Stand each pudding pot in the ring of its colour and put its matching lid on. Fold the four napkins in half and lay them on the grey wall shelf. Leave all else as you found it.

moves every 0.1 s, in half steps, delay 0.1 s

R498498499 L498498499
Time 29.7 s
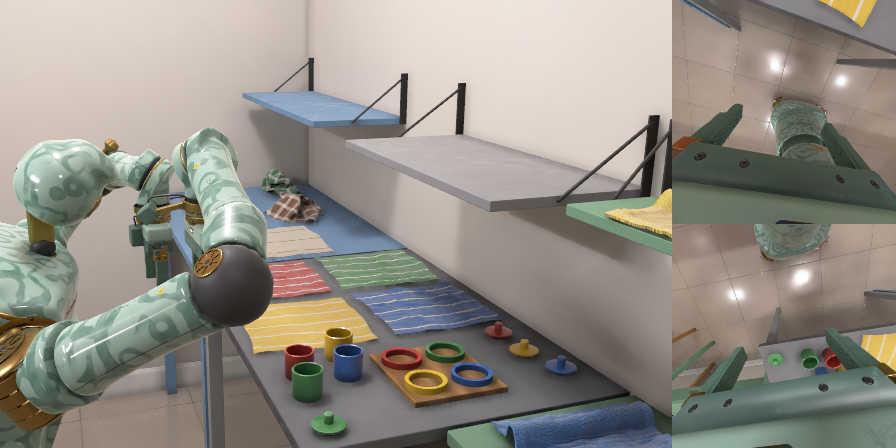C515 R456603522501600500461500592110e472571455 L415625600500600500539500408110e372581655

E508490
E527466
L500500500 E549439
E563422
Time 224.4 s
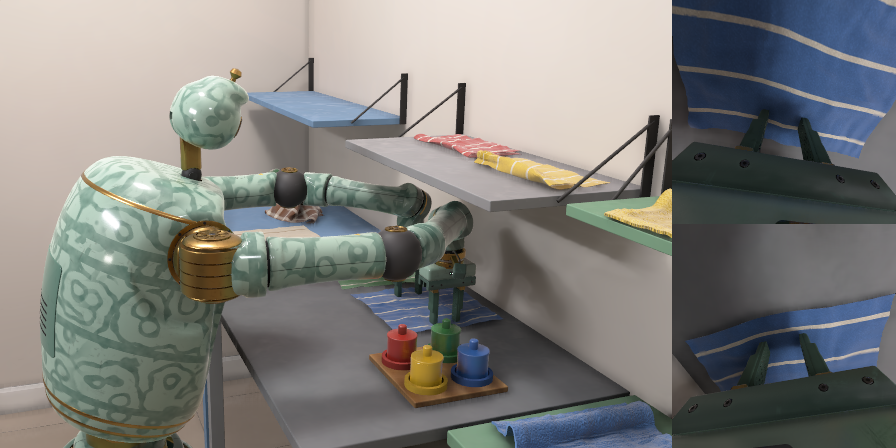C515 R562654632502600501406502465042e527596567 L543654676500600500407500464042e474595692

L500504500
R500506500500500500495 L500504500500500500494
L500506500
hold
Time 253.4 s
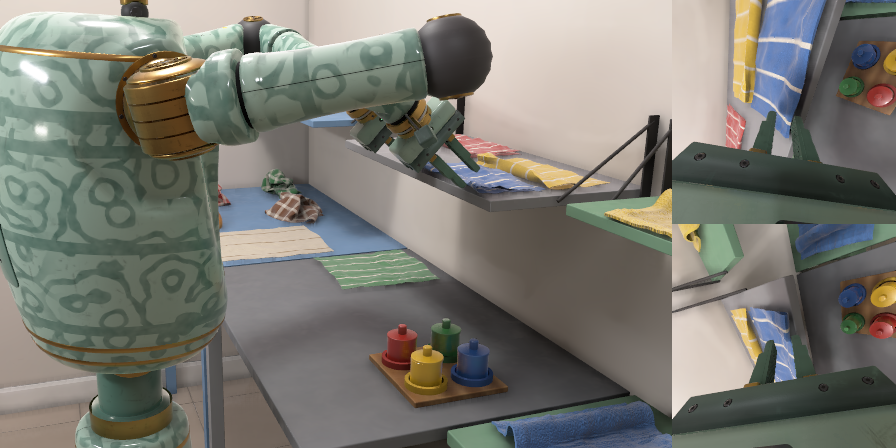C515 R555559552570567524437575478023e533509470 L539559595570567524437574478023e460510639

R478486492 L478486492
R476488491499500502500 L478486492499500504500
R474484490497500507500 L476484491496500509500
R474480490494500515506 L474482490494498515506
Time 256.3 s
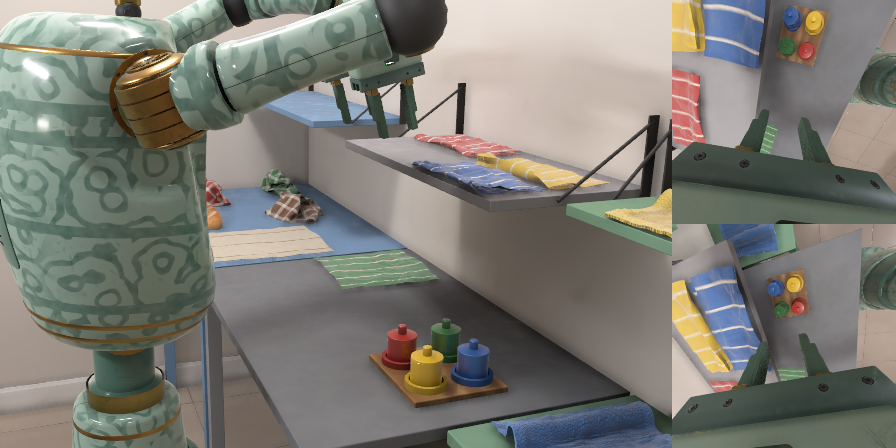C515 R527544566524597509409526468042e521497490 L511543608524597509409526467042e449492656

B502555500
B503557499
B503560499
B503560499
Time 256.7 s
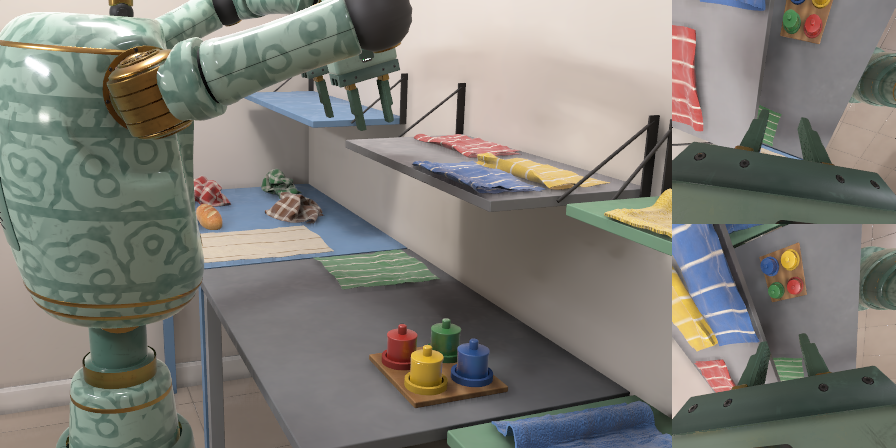C515 R519544588524597509409526468042e513497511 L502543630524597509409526467042e441492678

B503561499
B503562499
B502562499
B503561499
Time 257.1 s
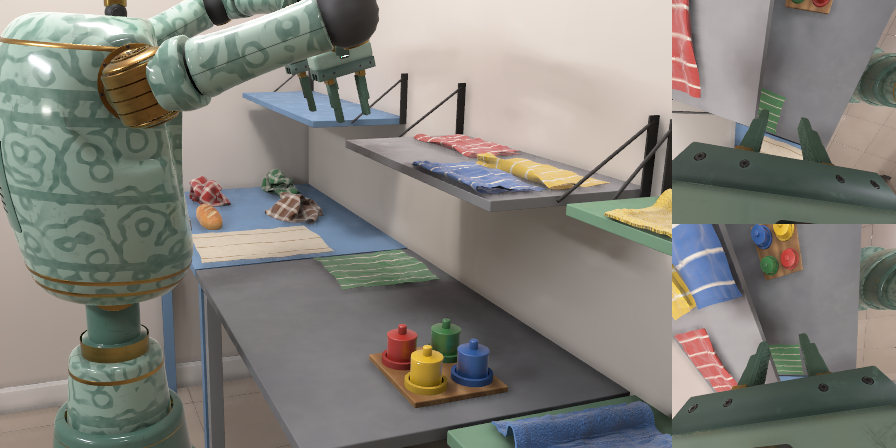C515 R510544612524597509409526468042e503497536 L493543654524597508409526467042e432492702

B503560499
B503558499
B502556499
B502553499
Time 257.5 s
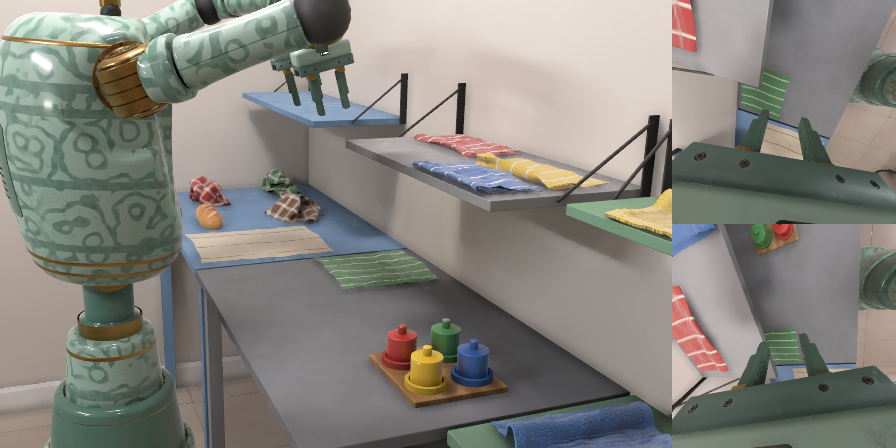C515 R500544636525597509409526468042e494497560 L484544679524597508409526468042e423492726

B502549499
B502545499
B502541500
B502536500
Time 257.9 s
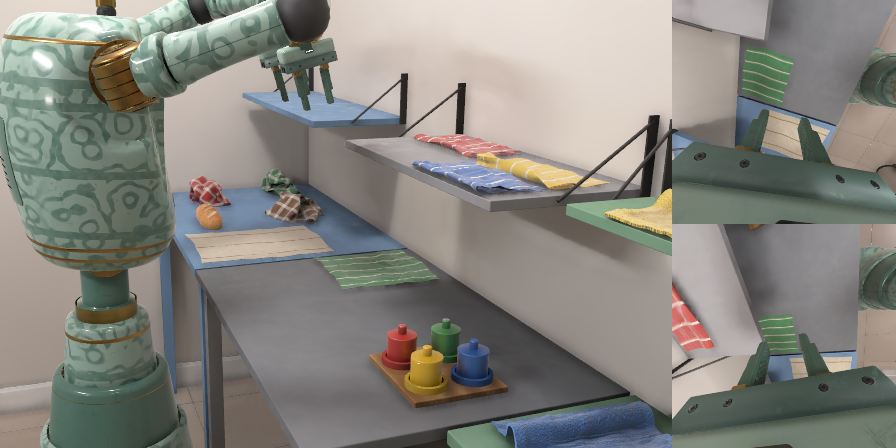C515 R493544656525597508409526468042e486497580 L477543699525597508409526468042e415492746

B502530500
B501526499
B501520499
B501514500
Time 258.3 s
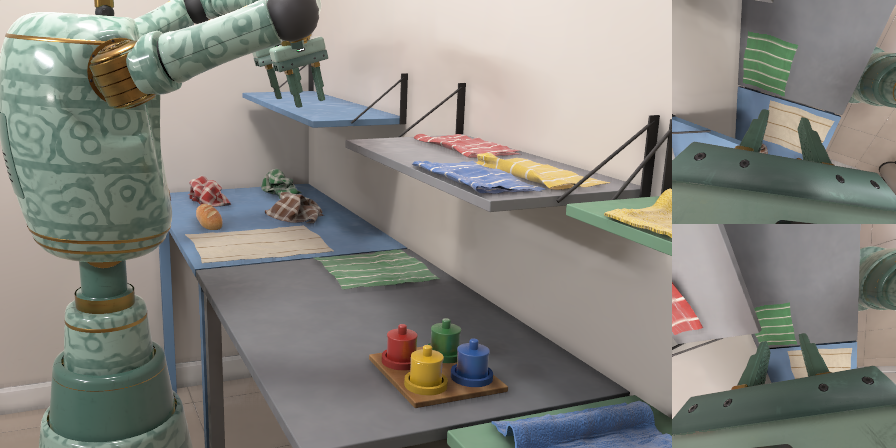C515 R488544669525597508409526468042e481497592 L472543711525597508409526468042e411492759

L501498498 B500508500
hold
hold
hold
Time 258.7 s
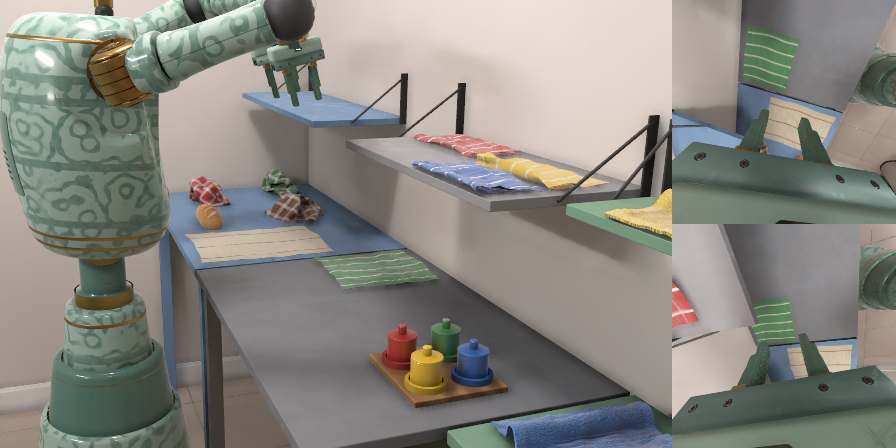C515 R487544673525597508409526469042e480497596 L471543715524597508409526468042e409492763

hold
hold
hold
hold
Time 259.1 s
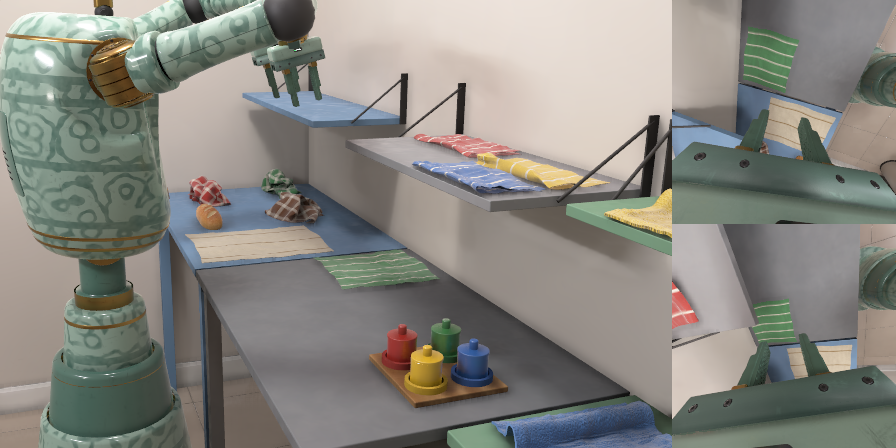C515 R487544672525597509409526469042e480497596 L471543715524597508409526468042e409492763

hold
R500502500 L500504500
R500510500e504514501 L500510500e502510501
R500520500e506526502 L500520500e503520503
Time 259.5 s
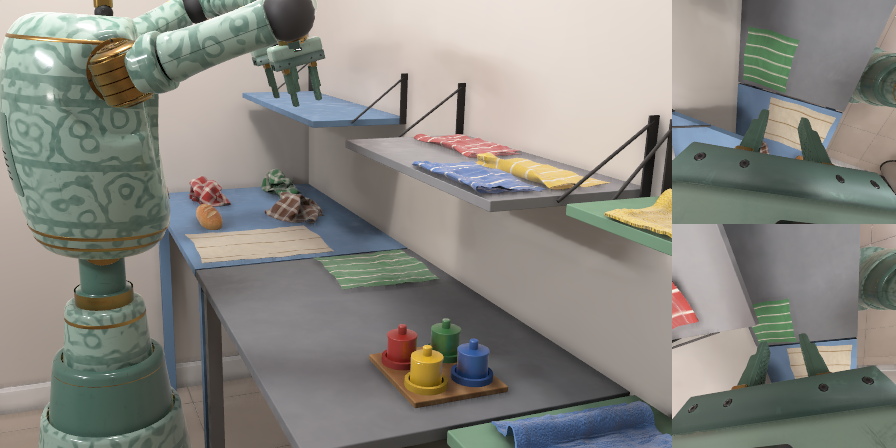C515 R487544672525597509409526469042e480497596 L471544715524597508409526468042e409492763

R500530500e506534502 L500528500e503528503
R500536500e508540501 L500536500e505536504
R500544500e510546501 L500544500e507542505
R500550500e512552502 L500550500e508546507
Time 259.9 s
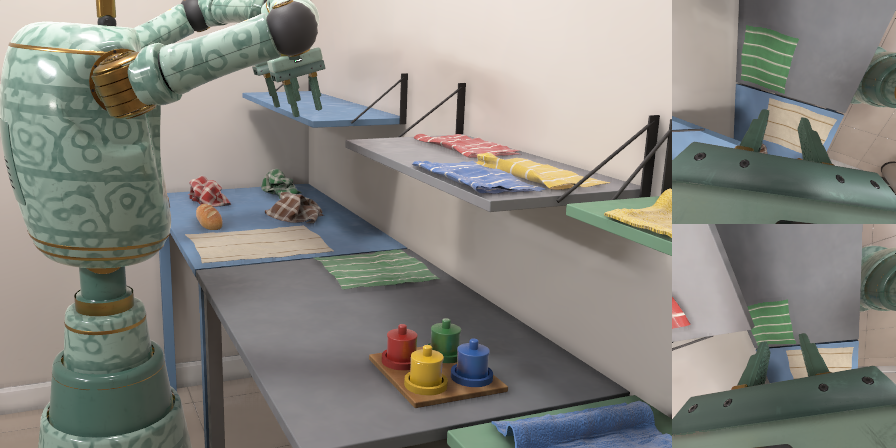C515 R487550672524597509409526468042e481504596 L471550715524597508409526468042e410498764

R500550500e512552502 L499552502e508546507
R500544500e512548502 L500544500499500502500e506542506
R500542500e512546502 L498542499e507540505
R499542497499500502500e512546502 L498542499e509542505
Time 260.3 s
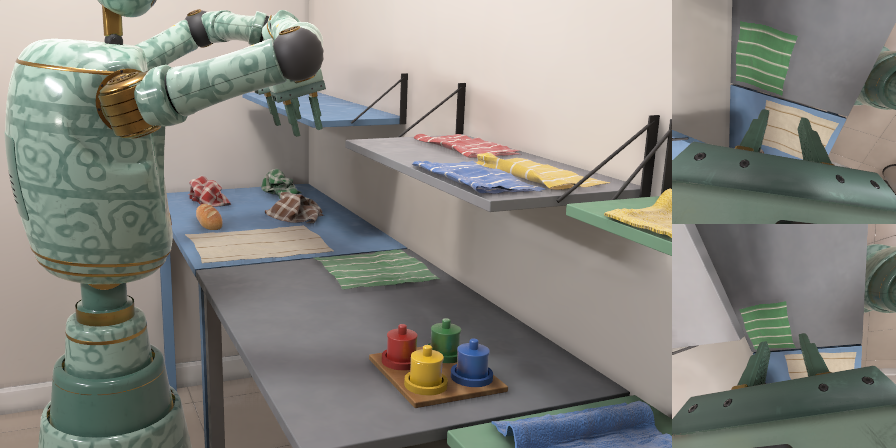C515 R487561673524597509409526469042e484515597 L471561715524597508409525468042e412507765

R499540497e512544502 L500540500e508540507
R500534500e509536503 L500532500e507532505
R500534500e509536503 L498532499e507532505
R498536499e509538503 L498536499e507534505
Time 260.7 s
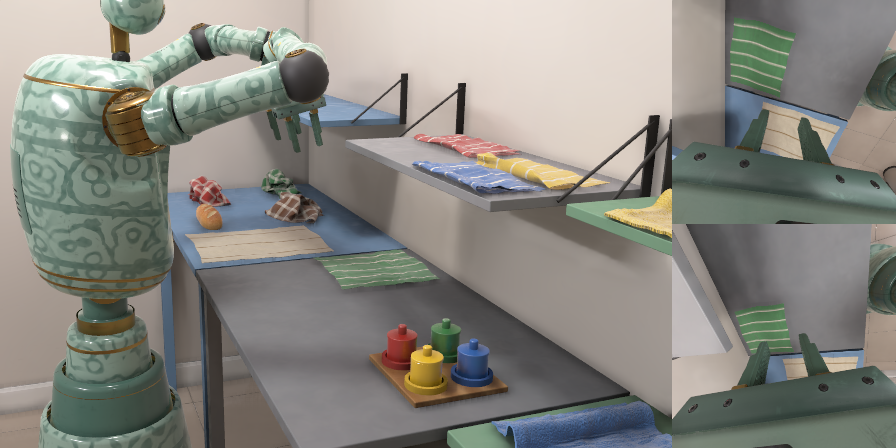C515 R487570673524597508408525468042e486524597 L472569715524597508409525468042e414516766

R500540500e512544502 L500542500e508540507
R500540500e513546505 L500542500e508540507
R500542500e513548505 L500542500e508540507
R498544499e516550504 L498544499e510542508
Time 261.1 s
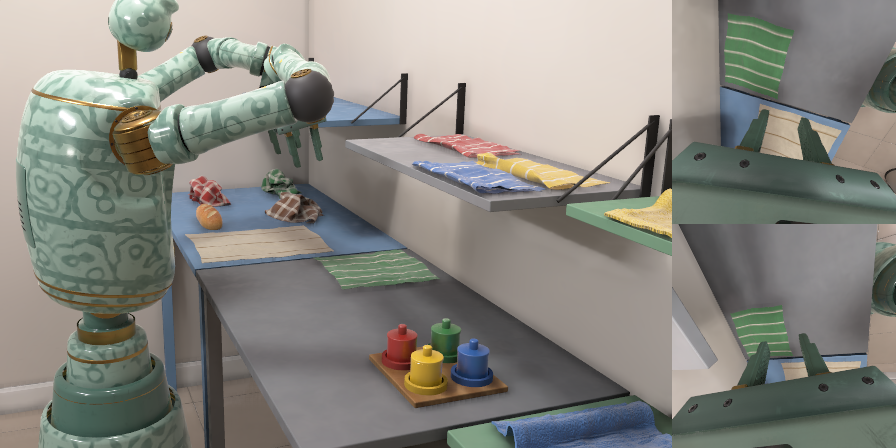C515 R487578673524597508408525469042e489534598 L472578715524597508409525468042e415524768

R499546497e516548504 L498546499e512544508
R501540498e513544505 L500540500e510540508
R500540500e515544505 L500540500e510538508
R498540499e514544507 L498538499e511536506
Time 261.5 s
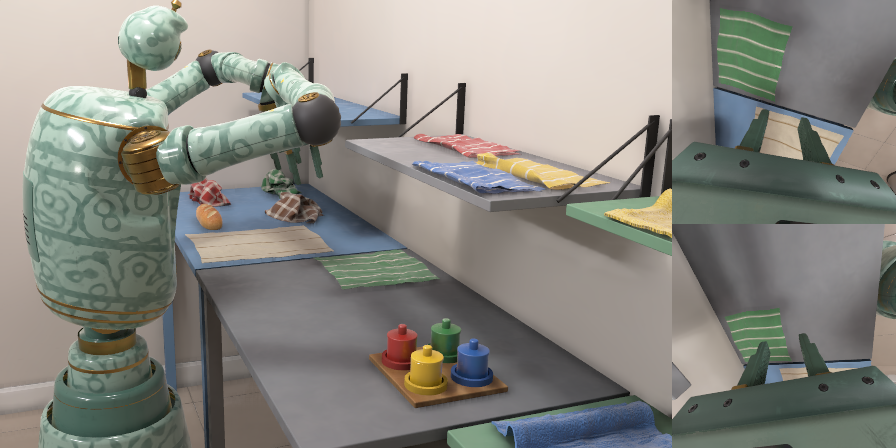C515 R487588672524597508408525469042e492544598 L472588715524597508409525468042e418533769

R498536499e515540505 L498536499e509534505
R498540499e517544506 L498540499e510538508
R500542500e516548508 L500542500e512540508
R500538500e516544508 L500538500e511536506
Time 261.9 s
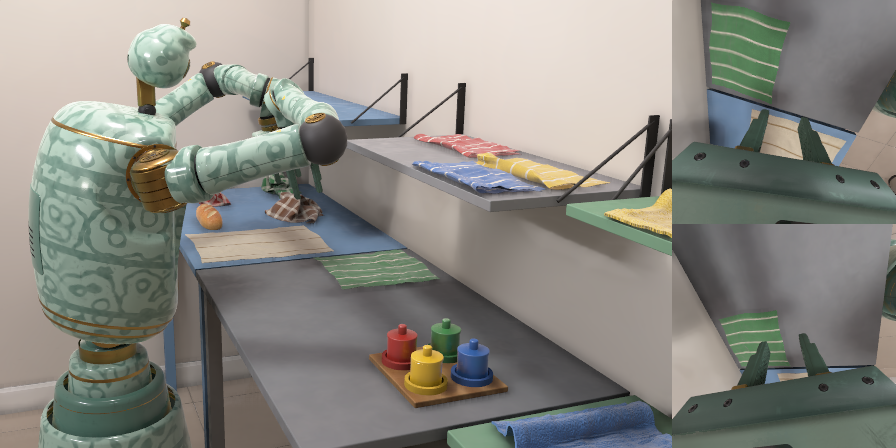C515 R487596673524597509408525469042e495553599 L471596715524597508409525468042e420541771

R498538499e514542507 L498536499e511534506
R497536497e515540505 L496536499e511534506
R499538497e516542508 L498538499e511534506
R498540499e518546509 L498542499e512536507
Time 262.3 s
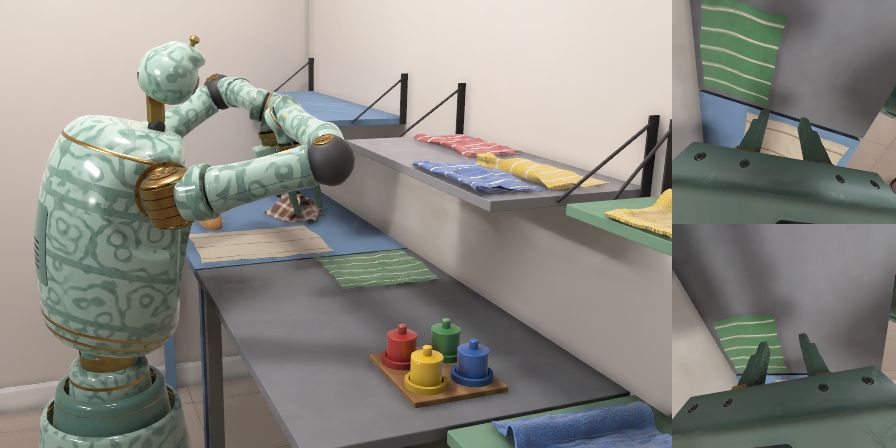C515 R487605672524597509408525468042e499563601 L472605715524597508409525468042e422548772

R500536500501500498500e517542511 L498536499e511532506
R498526499e516536510 L498524499e507528505
R496518499e512528508 L496518499
Re505512504 L496508499501500498500
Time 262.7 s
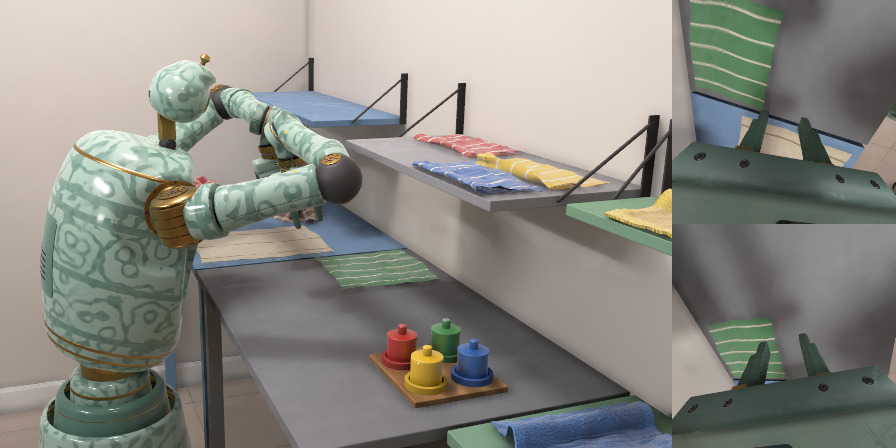C515 R487613672524597509409526469042e502572602 L471612715524597508409525468042e424555773

R496500499 L496500499
hold
hold
hold
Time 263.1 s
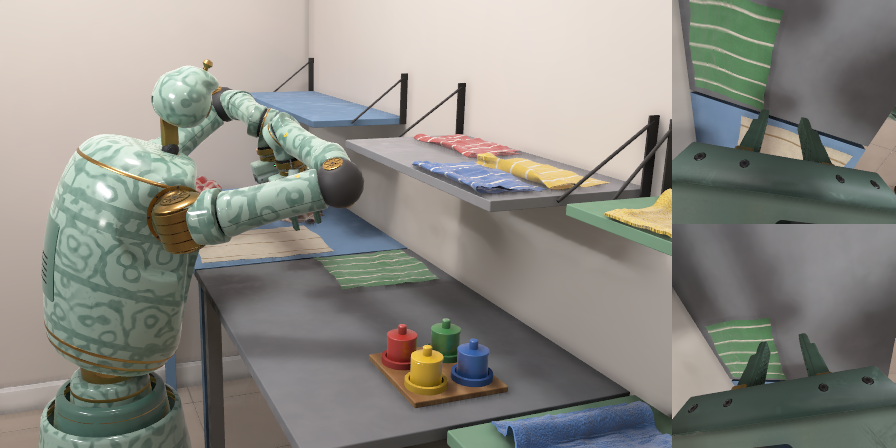C515 R486613672524597509409526469042e503573603 L471613715525596508409526468042e424556773

hold
R502506501501498498500 L501506503502498501500
R507518505 L506518506
R513534511 L514534514
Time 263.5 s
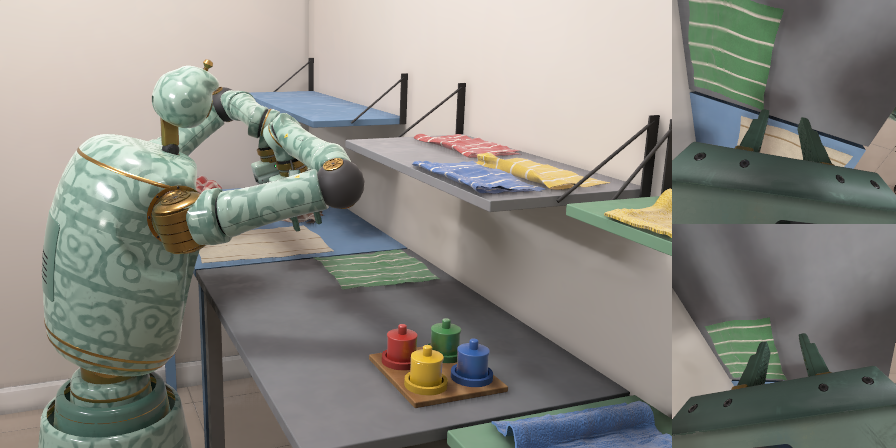C515 R487614672525596509409526468042e503574603 L471614715525597509409526468042e425556773

R518546515 L519546519
R523556519500502500500 L524558523500502500500
R526564522501504498500 L527566525501504498500
R528568523 L528568527
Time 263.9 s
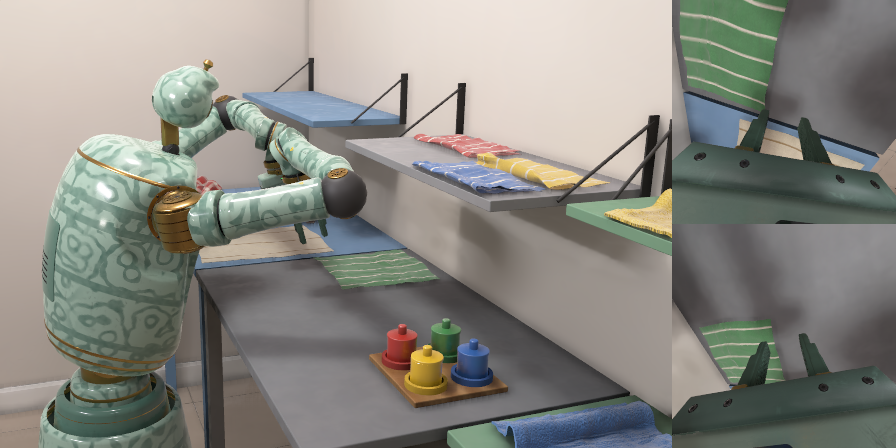C515 R491623675525596509409526468042e504579604 L475623719524597509409526468042e427563776

R528568523501504498500 L528568529499504497500
R525560520 L525562524
R521550518 L520552520501502498500
R515536512501502498500 L514536514
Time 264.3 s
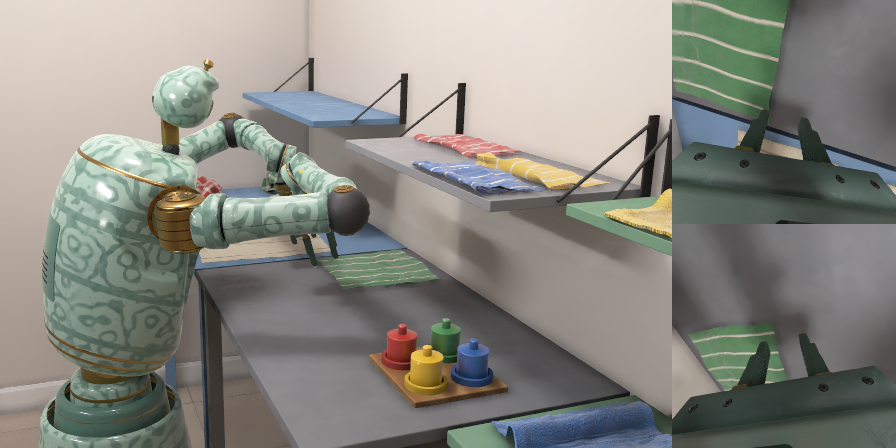C515 R497638680526596508408527470042e506588607 L481638725525596508408526470042e429576780

R508522507 L509522510501502498500
hold
R500502500 L500502500
hold
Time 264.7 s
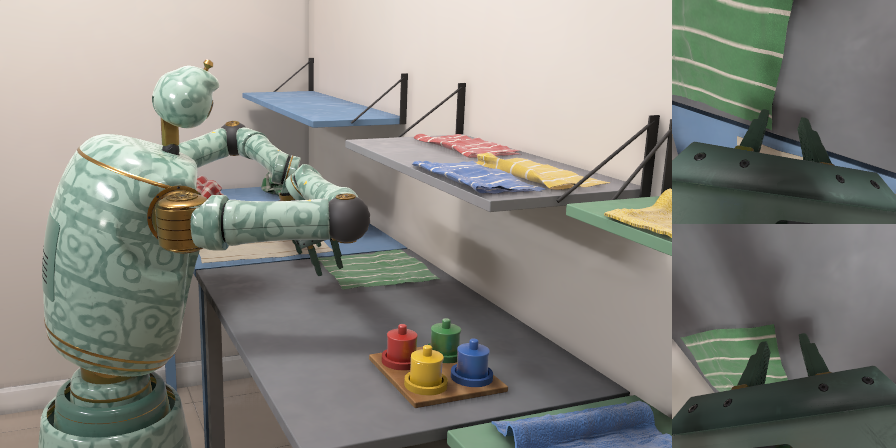C515 R499644682527596508408528471042e506592609 L484644727526596508408527472042e430580781

hold
R506498502501500503500 L506500502
R512500507501500504500 L513500505499498502500
R524502511501500504500 L524500509499498504500
R533502516498500506500 L533500514498500506500
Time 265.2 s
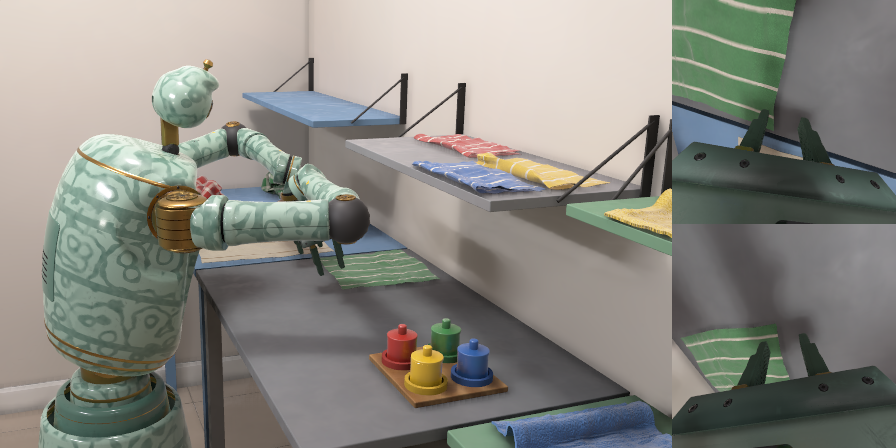C515 R501644683525596508408527471042e506592608 L485644728526596508408527471042e430581780

R542500519498500506500 L544502520498500506500
R548500521498500506500 L549502522498500506500
R551502523499500508500 L552502521498500506500
R553502523499500508500 L552502521497500508500
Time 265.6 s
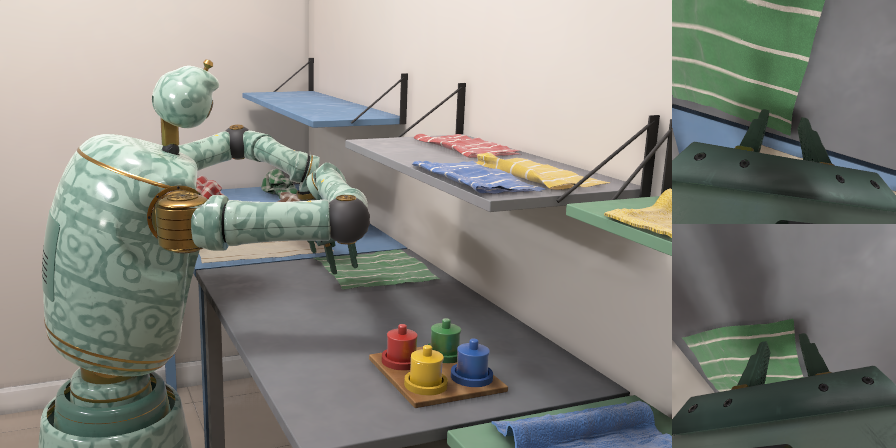C515 R510644686521598506407522471042e506593611 L494644732521598507407522471042e433583778

R551502523497500508500 L552502521497500508500
R551502525497500508500 L551502523497500508500
R547504523499500508500 L548502519497500508500
R544504520499500510500 L546504519497500509500
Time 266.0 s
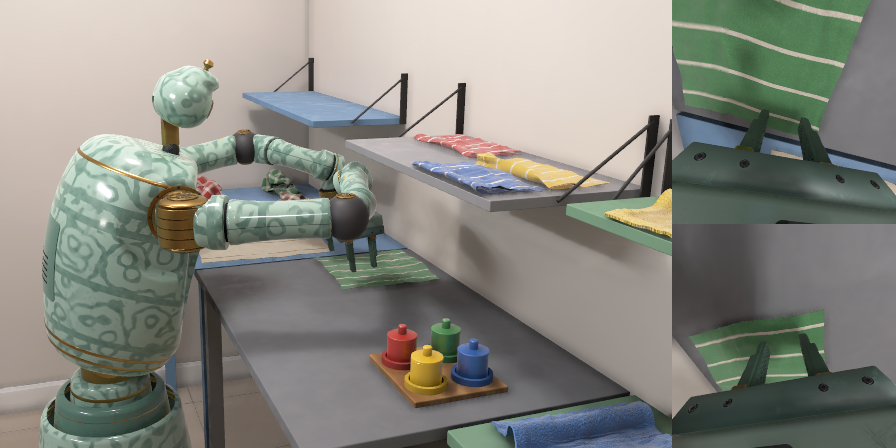C515 R521645691514599504406515471042e506593617 L505645736515599505406515470042e438586774

R541504517496500511500 L543504517497500509500
R536504517496500511500 L537504515496500511500
R531502515499500510500 L529502513496500511500
R526502511499500510500 L526502509499500510500
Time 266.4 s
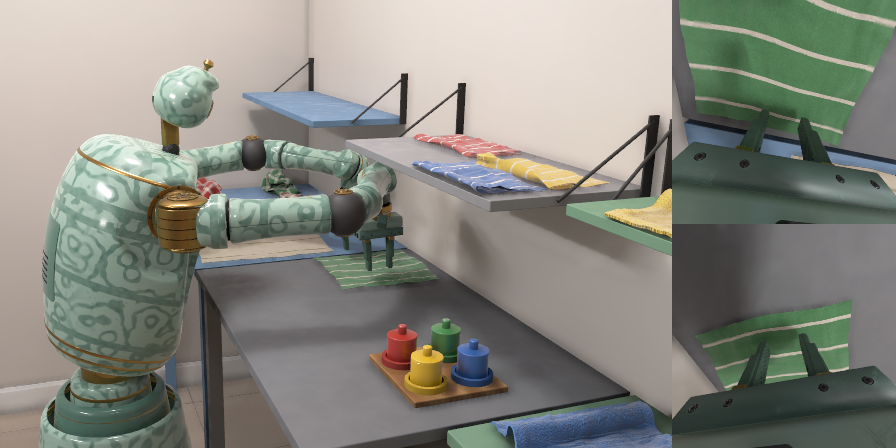C515 R530646695506600502405506470042e505593625 L515646740506600501405506470042e445588766

R518500509497500508500 L519502507500500506500
R511500506499500504500 L511500504499500504500
hold
L500498500
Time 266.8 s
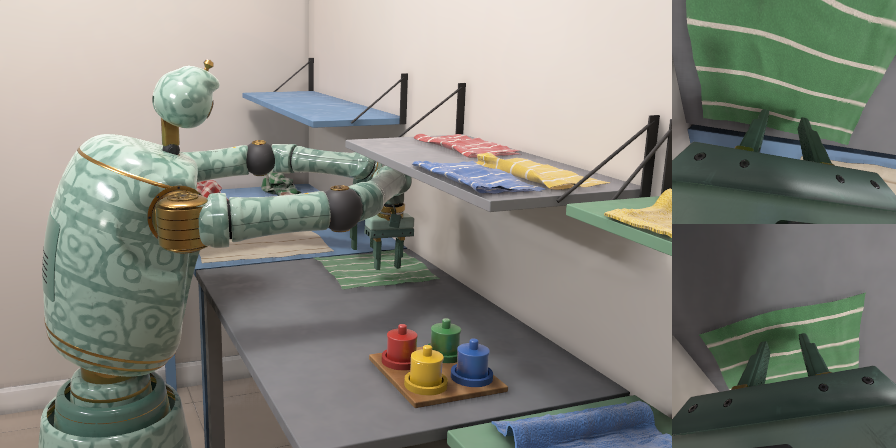C515 R535646697500600500404500470042e503593632 L519647742500600500405500470042e449590759

R500500500500500500500
R500500500
hold
hold
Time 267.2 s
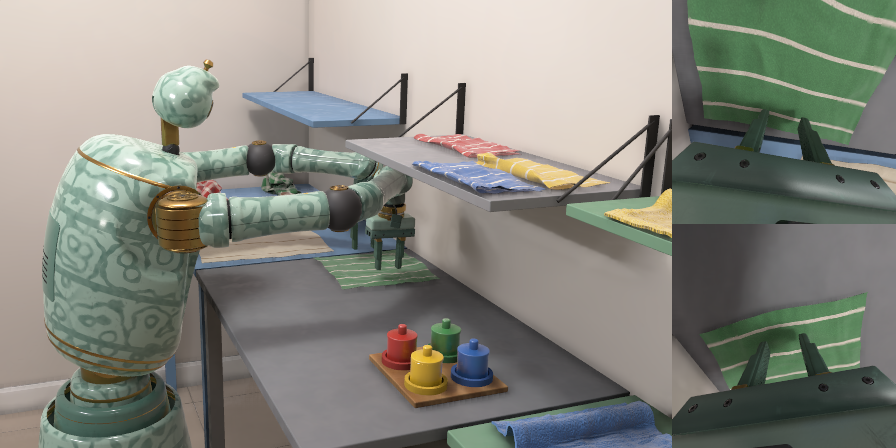C515 R535647697499600500404500470042e503593632 L519647742500600500405500470042e449590759

R498500499 L498500499
R500502500499500497500 L500504500
R500508500 L500508500
R500512500 L498510499
R500516500 L498514499
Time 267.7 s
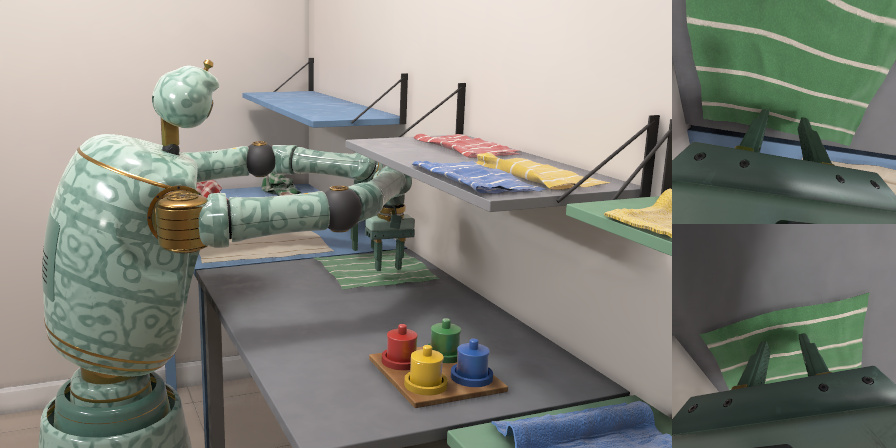C515 R535647697501600500405500470042e503593633 L519648742500600500405500470042e450591759

R500516500501500498500 L498518499
R502516501 L500516500
R502514501 L500514500
R500508500 L499508497
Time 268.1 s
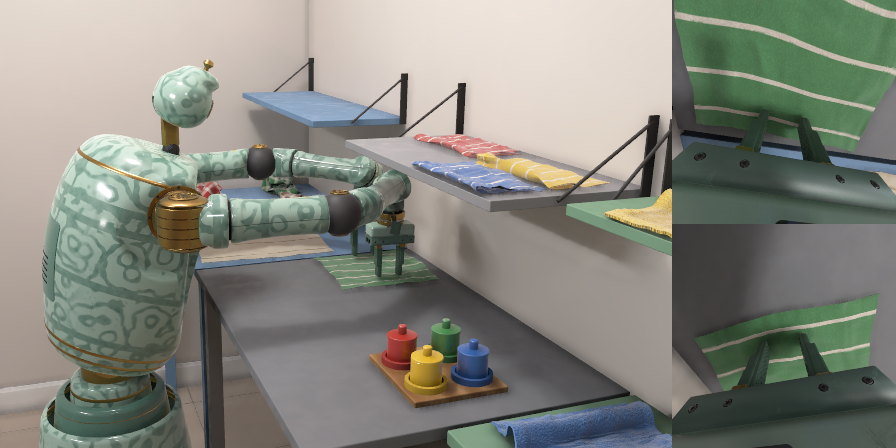C515 R536651697501600500405501470042e503595633 L519651742500600500405500470042e450593759

R498504499 L498504499
R498502499
hold
hold
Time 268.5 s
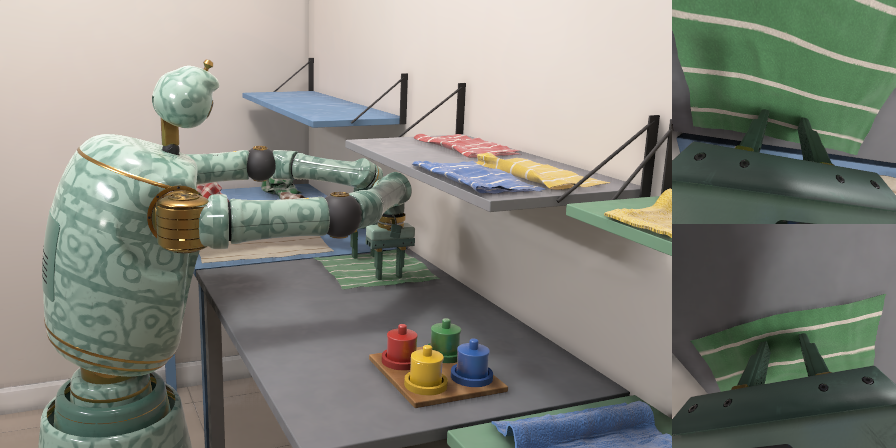C515 R536653697501600500405501470042e503596633 L519653742500600500405500470042e450594759

hold
L498500499
R500502500 L498504499
R500504500 L498506499
R498506499 L500506500
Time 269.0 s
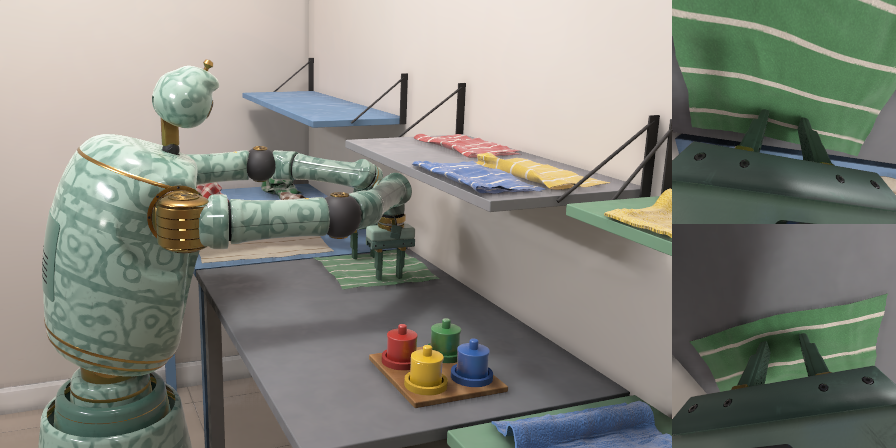C515 R536653698501600500405501470042e503596633 L519653742500600500405500470042e450594759

R498504499 L500504500
R498504499 L499504497
R500504500 L499504497
L499506497
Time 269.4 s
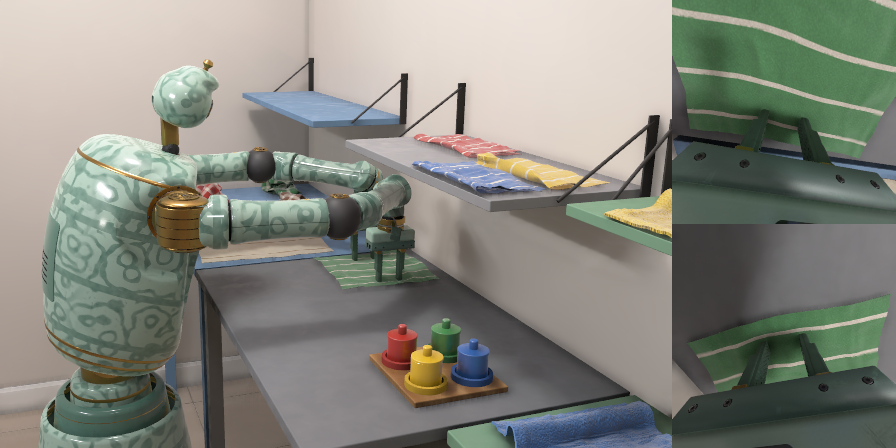C515 R536654698502600500405502470042e503597633 L519654743500600500405500470042e450595759

L499508497
R500506500 L499506497500500500500
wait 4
R500504500
L499506497499500502500
hold
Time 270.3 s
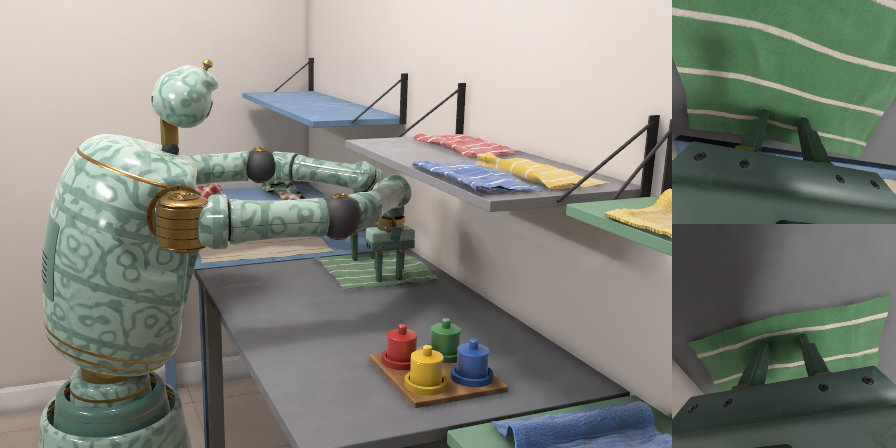C515 R536654698502600500405502470042e503597633 L519654743500600500405500470042e450595758

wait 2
L498504499
hold
R500506500 L499506497
R500506500501500498500
hold
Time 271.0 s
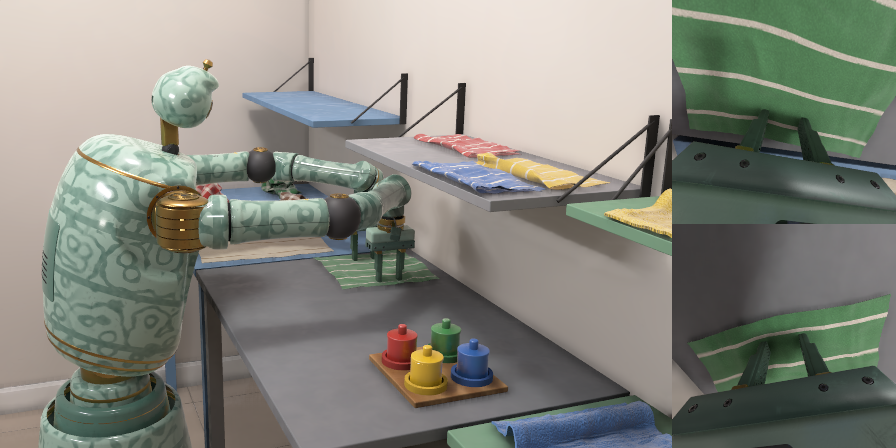C515 R536654698502600500405502470042e503597633 L519654743500600500405500470042e450595758

hold
hold
R500506500501500503500
R500504500
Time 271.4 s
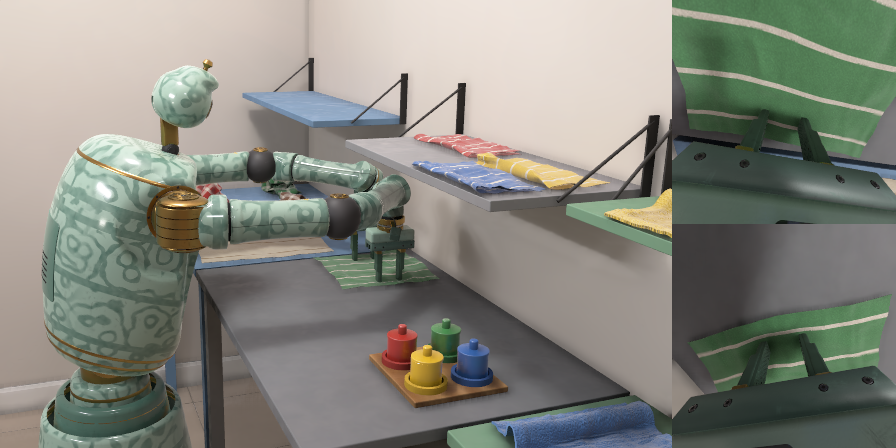C515 R536654698502600500405502470042e503597633 L519654743500600501405500470042e450595758

R500504500500500500500
hold
R500506500
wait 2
R500506500500500500493 L499506497499500502493
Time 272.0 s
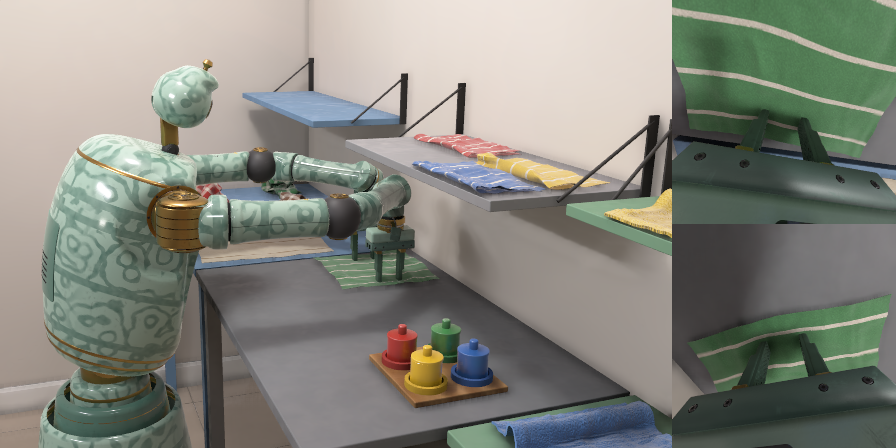C515 R536654698502600500405502470042e503597633 L519654743500600501405500470042e450595758

hold
R500504500500500500494 L498506499499500502494
hold
hold
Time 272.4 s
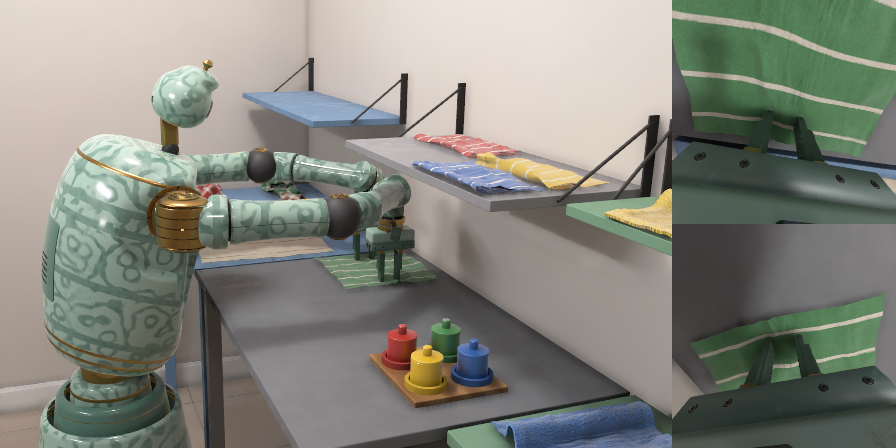C515 R536654698502600500405502470030e503597633 L520654742499600501405500470030e450595758

hold
R501506498500500500495 L498506499497500501494
hold
L498508499
hold
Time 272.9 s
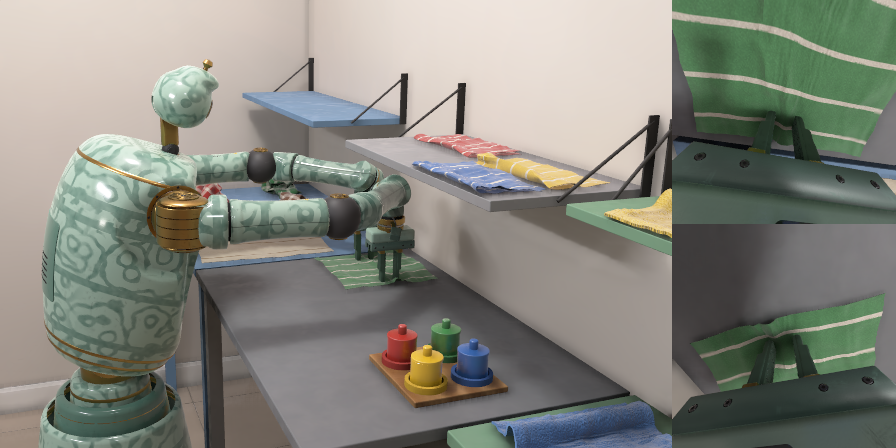C515 R536654698502600500405502470025e503597633 L520654742500600500405500470025e450595758

R500504500500500500494 L498506499499500502495
R500506500
hold
L496506499
R500504500500500500494 L496506499499500502494
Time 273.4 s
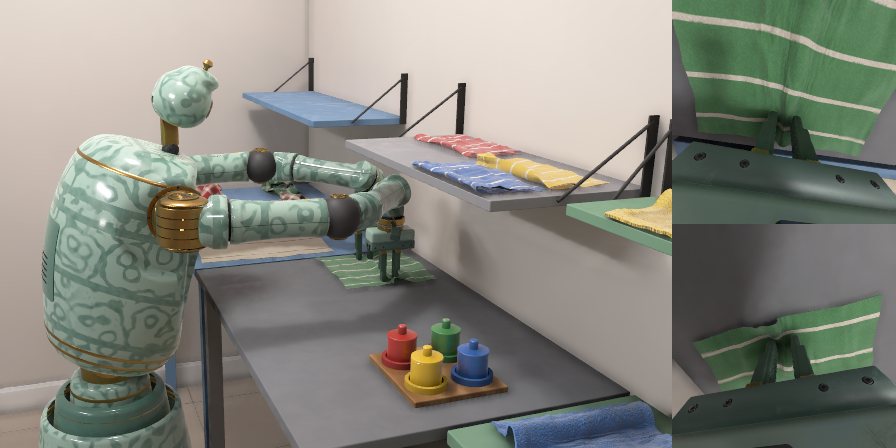C515 R536654698502600500405502470020e503597633 L520654742500600500405500470020e450595758

hold
R500506500
hold
R501506498500500500495 L498506499500500500495
hold
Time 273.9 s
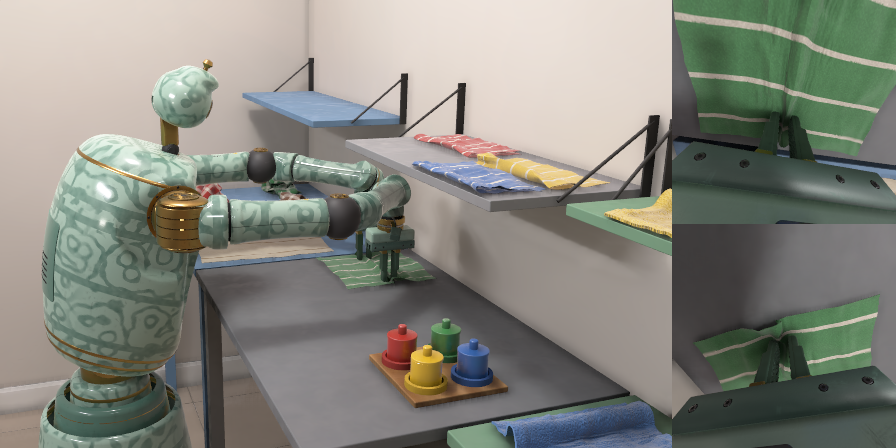C515 R536654698502600500405502470014e503597633 L520654742499600500405499470015e450595758

R500504500 L498506499499500502500
hold
R500506500500500500497 L498506499499500502497
hold
